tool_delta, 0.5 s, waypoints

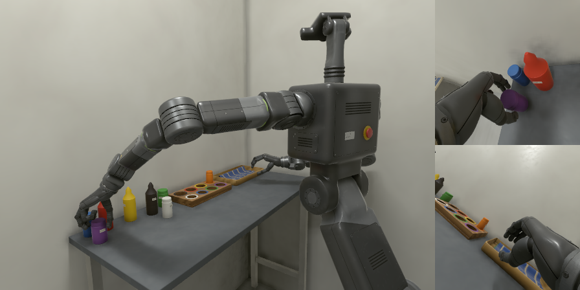R 199 355 1387, -75 64 18, -62 -77 13, 31, tips 15 24 124, 21 70 125, 4 70 125, -12 71 122, -28 73 109. L -409 386 827, 0 100 -1, 100 0 1, 58, tips 15 -10 124, 24 -83 125, 7 -83 125, -10 -40 65, -21 -39 60. Base. Camera 448, 0 16 99, 100 3 0

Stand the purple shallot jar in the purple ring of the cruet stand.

R500500500501500501499t500500500i500500500m500501500r500500500l500500500 L502501500500500500501t500500500i500500500m500500500r500500499l500500500 B500500500
